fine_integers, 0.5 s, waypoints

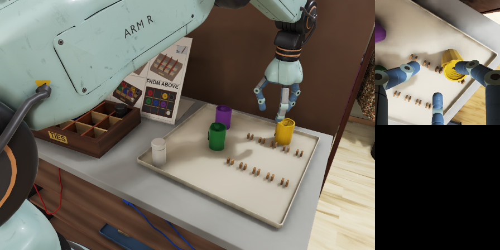R 664 -137 105, -1 0 -100, -10 -100 0, 60, tips 0 -38 147, 33 19 147, -33 19 147. Base. Camera -65 -249 488, 75 40 -53, 48 -88 1
66446,-13658,10488,-31376,1518,85,6016,0,-3805,14687,3296,1880,14673,-3298,1938,14685,0,0,0

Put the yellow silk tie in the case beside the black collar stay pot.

67321,-16800,10298,-31383,1416,23,6045,0,-3828,14692,3224,1816,14666,-3303,1950,14678,-7,-5,0
